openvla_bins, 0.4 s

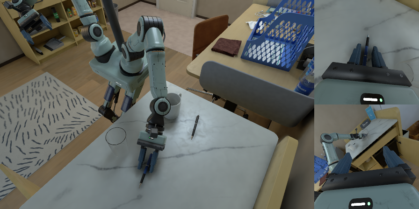R -530 -319 810, 60 73 -33, -78 63 -2, 94. L -40 225 647, -22 97 -7, -96 -21 20, 34. Camera 653, -2 -66 -75

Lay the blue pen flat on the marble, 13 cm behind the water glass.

128 128 128 128 128 128 255 132 86 103 128 128 128 151
